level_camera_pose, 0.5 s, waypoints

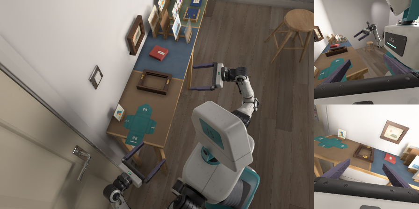R 109 1049 727, -90 37 23, 19 -15 97, 128. L -125 1043 294, 64 23 74, 76 -4 -65, 128. Base. Camera 1151, -9 88 47, 100 10 0
R527762432410537523519485597128 L469761323564523574576496435128 B500500500

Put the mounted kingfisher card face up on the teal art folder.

R523770432410537522518485597128 L467761325561528574578495438128
